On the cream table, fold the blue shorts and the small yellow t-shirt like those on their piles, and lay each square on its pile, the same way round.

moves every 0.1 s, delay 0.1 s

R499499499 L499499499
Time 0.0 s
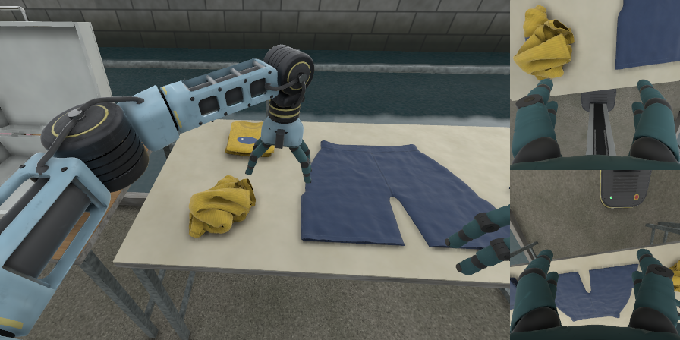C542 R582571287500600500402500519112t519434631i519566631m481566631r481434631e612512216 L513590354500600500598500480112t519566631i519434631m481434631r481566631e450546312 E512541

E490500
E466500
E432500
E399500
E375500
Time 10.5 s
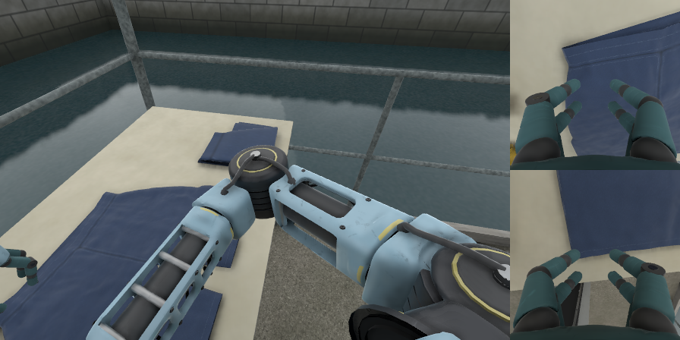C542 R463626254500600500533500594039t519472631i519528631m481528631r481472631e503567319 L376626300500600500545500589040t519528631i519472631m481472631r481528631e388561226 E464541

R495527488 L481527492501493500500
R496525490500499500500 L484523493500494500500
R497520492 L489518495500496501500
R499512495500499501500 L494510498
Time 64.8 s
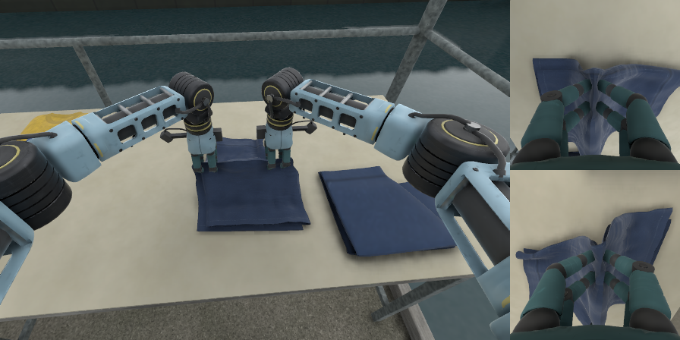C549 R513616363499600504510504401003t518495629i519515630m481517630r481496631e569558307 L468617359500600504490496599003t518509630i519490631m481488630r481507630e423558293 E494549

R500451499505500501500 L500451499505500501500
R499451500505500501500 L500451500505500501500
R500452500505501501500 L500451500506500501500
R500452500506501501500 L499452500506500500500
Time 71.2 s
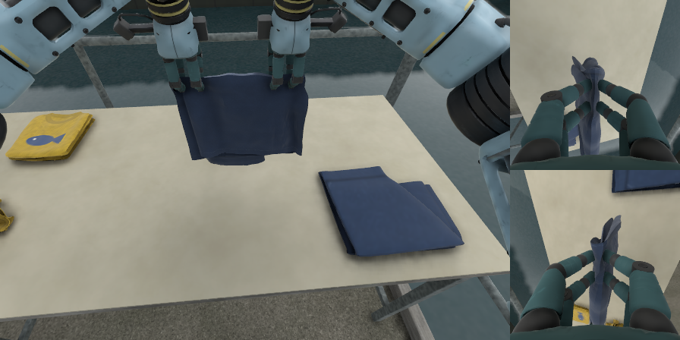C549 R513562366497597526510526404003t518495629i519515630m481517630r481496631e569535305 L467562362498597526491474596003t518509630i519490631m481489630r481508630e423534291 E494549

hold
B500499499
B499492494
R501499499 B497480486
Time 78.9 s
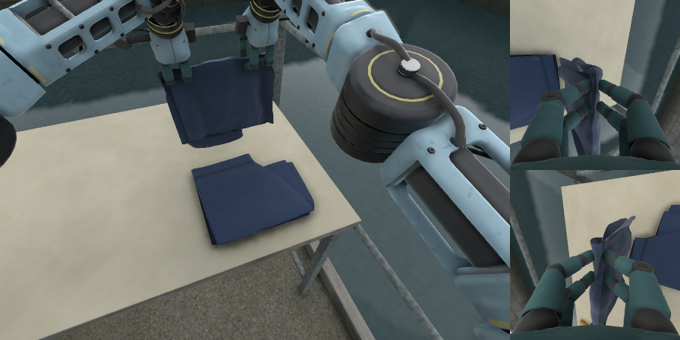C549 R497566397481587546534550420003t518495630i519514630m481517629r481496631e533536301 L455566379481587546467450580003t518510631i519490630m481489630r481508630e424536291 E494549

R502512497e537501511 L501511497501499500500
R502521495501500501500e549503514 L501521496501499501500
R504528492501500501500e547506511 L502527495502499501500
R505531489502500502500 L503529492502500501500
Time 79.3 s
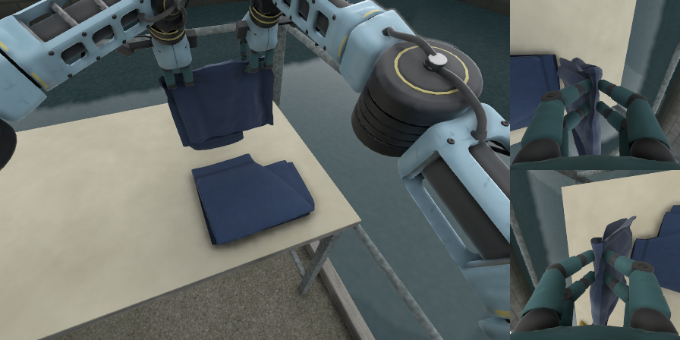C549 R497569398481586547534551421003t518495630i519514630m481517629r481496631e542536304 L455569379480586547466450579003t518510631i519490630m481489630r481508630e423537292 E494549

R505529487 L504529489503500501500
R506527483503500502500 L504526485503500501500
R507526480503499502500 L506525481503500501500
R509525476503500502500 L508524477503500501500
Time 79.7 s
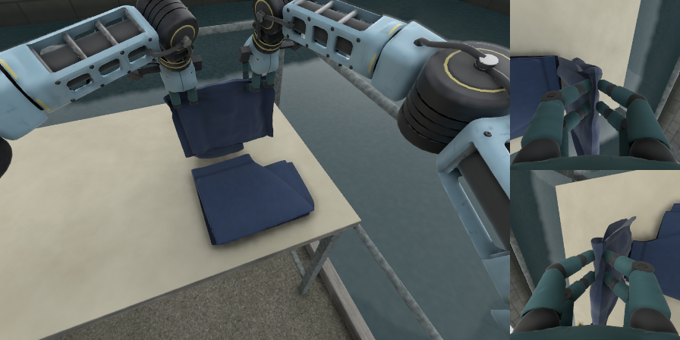C549 R499579394480585549533553422003t518495630i519514630m481516629r481496631e557538306 L456579376479585549467447578003t518510631i519490630m481489630r481508630e418542291 E494549

R510524474503500502500 L509524475503500501500
R510524474503500502500 L509524474503500502500
R509523474 L509523475503500502500
R509523475502499501500 L509522475503500501500
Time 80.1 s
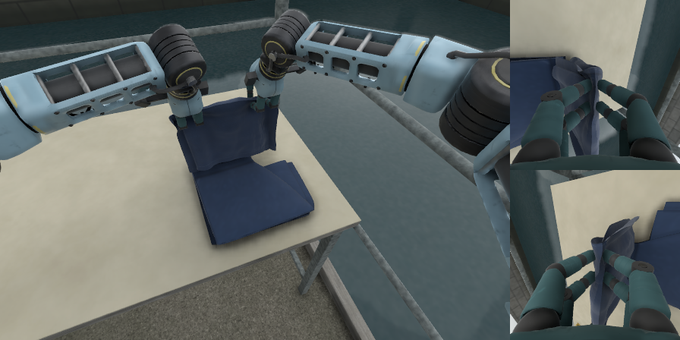C549 R501588387478582553532557424003t518495630i519514630m481516629r481496631e570539306 L459588369478582552468443576003t518510631i519491630m481489630r481508631e413545289 E494549

R509522475502499501500 L509522476502500501500
R509521475503500501500 L509521475502500501500
R509520474502500501500 L509520475502500501500
R510520474502500501500 L509520474502500501500
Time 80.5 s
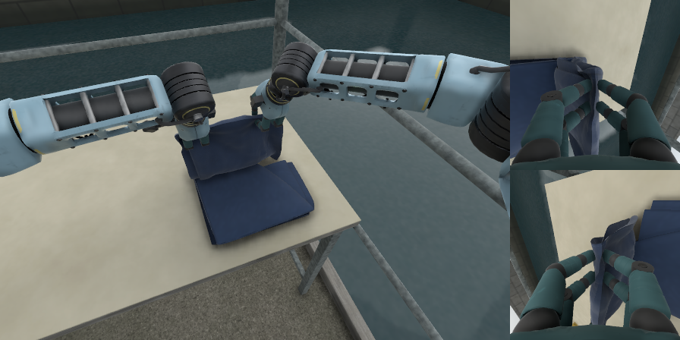C549 R504595379477580555531560426003t518495630i519514630m481516629r481496631e579540304 L462595361477580555469440574003t518510631i519491630m481489630r481508631e411548289 E494549

R510520474502500501500e517504494 L509520474503500501500
R510521474502500501500e516504494 L509520474
R509520474502500501500 L509520474502500501500
R509520474502500501500 L509520474502500501500
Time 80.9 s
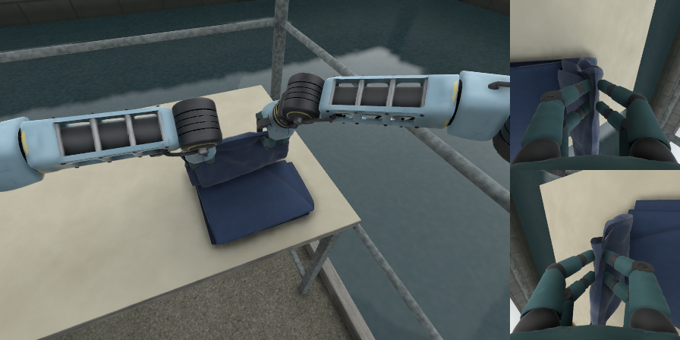C549 R508602371476578557531562428003t518495630i519514630m481516629r481496631e585541302 L465602353476578557469438572003t518510631i519491630m481490630r481508631e409551288 E494549

R509520474502500501500 L509520474502500501500
R510520474502500501500 L509520474502500501500
R509519474 L509519475
R509520474502499501500 L509520474502500501500
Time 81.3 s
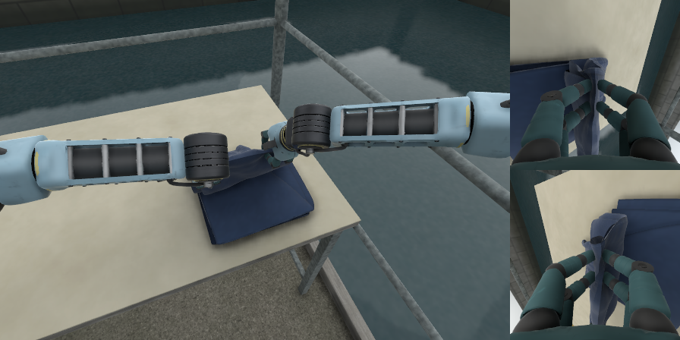C549 R511609363475577559530564429003t518495630i519514630m481516629r481496631e591544299 L468609345475577559470436571003t518510631i519491630m481490630r481508631e410555289 E494549

R509519474 L509520474
R510520474502500501500 L509520474502500501500e508509503
R509519474502500501500 L509520474
R509520474e511510493 L509520474
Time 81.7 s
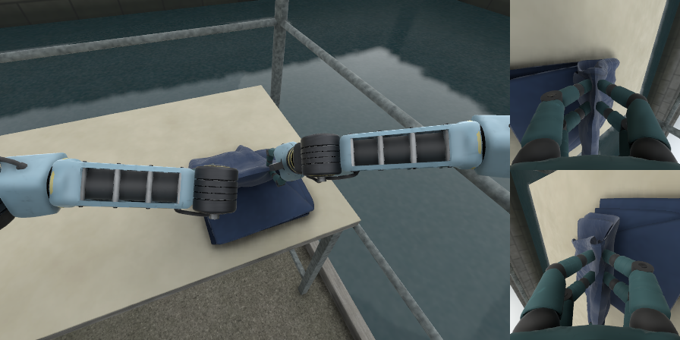C549 R514616354474575561529566431003t518495630i519514630m481516629r481495631e596548297 L471616336475575561471434569003t518510631i519491630m481490630r481508631e412559289 E494549

R509520475e509510494 L509520474501500500500
R509521475501500500500e509511494 L509520474501500501500e506510502
R509520475e509513493 L508519476502500501500e514508504
R507517478501500500500e507512494 L507517479e514502505
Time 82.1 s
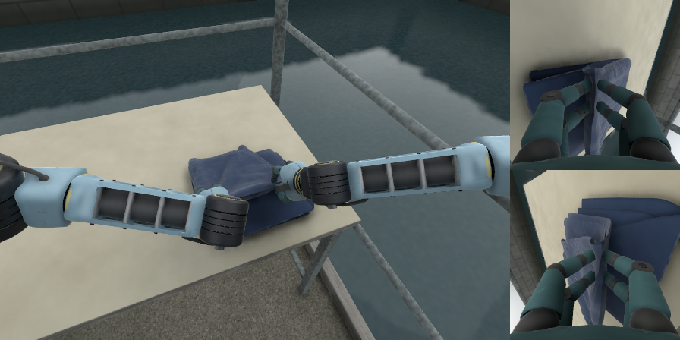C549 R517623346474574562529567432003t518495630i519514630m481516629r481495631e600552294 L474623328474574562471433568003t518510631i519491630m481490630r481508631e415562290 E494549

R506513483501500501500e506510495 L506514483e512499505
R503507490
L501503494
hold
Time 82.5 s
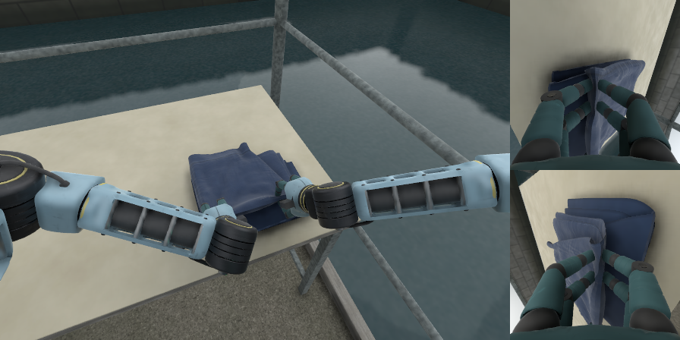C549 R519628341473573563528568433003t518495630i519514630m481516629r481495631e602556293 L477628323474573563472432567003t518510631i519491630m481490630r481508631e419563292 E494549

hold
R500499498
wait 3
L499500499
hold
hold
R501502495 L500502495501500500500
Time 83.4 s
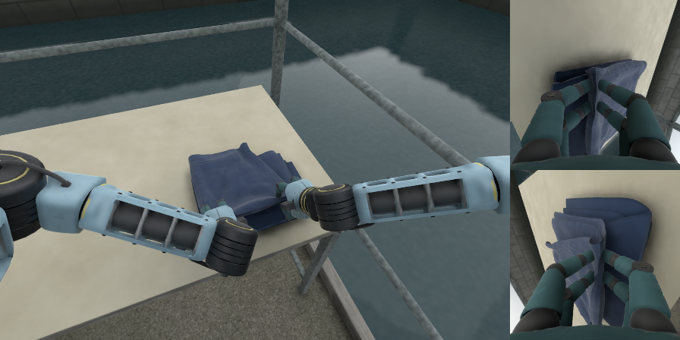C549 R519628340473573563528568433003t518495630i519514630m481516629r481495631e602556292 L477629322474573563472432568003t518510631i519491630m481490630r481508631e419563292 E494549

R503504490501500500500 L502505490e507499502
R504507487 L504507487e512496504
R504507485 L505507486501500500500e513497504
R500507485501499501500e511527486 L505507486501500501500e512501503
